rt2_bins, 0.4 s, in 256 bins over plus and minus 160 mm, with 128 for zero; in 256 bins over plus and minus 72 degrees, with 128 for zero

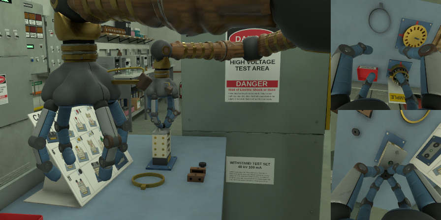R 730 -179 993, 0 0 -100, 100 -10 0, 21, tips 0 -20 177, 20 -1 177, -2 20 177, -21 -1 177. L 539 541 1079, 0 0 -100, -93 37 0, 99, tips 0 59 179, 60 0 179, 0 -59 179, -59 0 179. Camera 155 1022 1274, 42 -89 -17, -91 -42 -2

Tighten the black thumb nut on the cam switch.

0 128 128 129 127 129 53 247 128 128 128 128 128 128 129 128 128 129 127 128 128 128 128 128 128 128 125 128 128 128 128 128 128 128 128 128 128 128 128
